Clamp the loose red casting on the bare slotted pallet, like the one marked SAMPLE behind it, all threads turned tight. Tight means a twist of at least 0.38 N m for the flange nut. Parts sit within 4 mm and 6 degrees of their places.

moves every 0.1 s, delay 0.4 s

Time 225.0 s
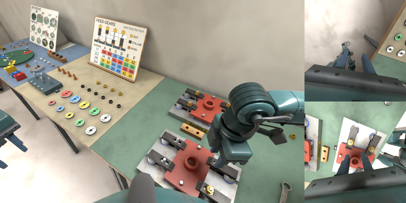C544 R544603299500600499499499400033e618546284 L407597297501600500546500589041e364540236

hold
hold
hold
R513503503
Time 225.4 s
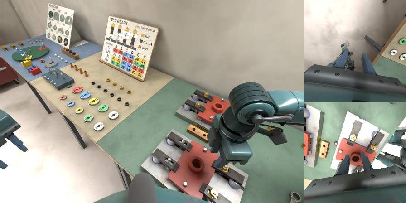C544 R544603299500600499499499400033e618546286 L407597297501600500546500589041e365540233

R528506507
R541510510
R547512512
R550512513
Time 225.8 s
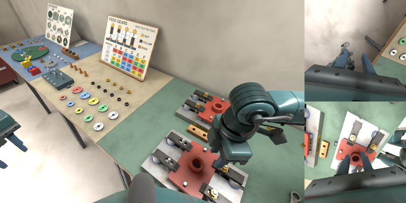C544 R544603299500600499499499400033e618546285 L407597297501600500546500589041e365540234

R550512514500499499500
R550512514
R550512514
R551512513
